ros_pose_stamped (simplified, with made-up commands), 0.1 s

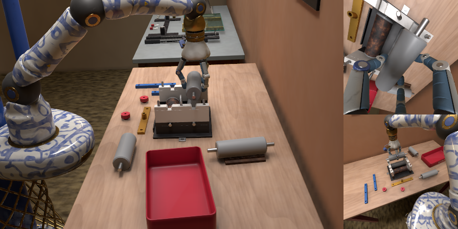R 513 308 145, 0 0 -100, 94 34 0, 63, tips 0 -40 150, 34 20 147, -34 20 147. Base. Camera 934 -810 627, -38 81 -44, 92 39 -6
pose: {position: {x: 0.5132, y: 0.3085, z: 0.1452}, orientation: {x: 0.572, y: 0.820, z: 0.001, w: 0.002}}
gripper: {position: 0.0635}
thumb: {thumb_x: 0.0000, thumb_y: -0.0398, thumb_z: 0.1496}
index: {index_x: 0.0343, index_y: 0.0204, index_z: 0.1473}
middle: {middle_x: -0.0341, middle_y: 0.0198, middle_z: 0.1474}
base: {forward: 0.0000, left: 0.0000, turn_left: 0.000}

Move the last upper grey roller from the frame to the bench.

pose: {position: {x: 0.5133, y: 0.3084, z: 0.1485}, orientation: {x: 0.572, y: 0.820, z: 0.001, w: 0.002}}
gripper: {position: 0.0488}
thumb: {thumb_x: 0.0000, thumb_y: -0.0209, thumb_z: 0.1453}
index: {index_x: 0.0216, index_y: 0.0077, index_z: 0.1434}
middle: {middle_x: -0.0223, middle_y: 0.0064, middle_z: 0.1434}
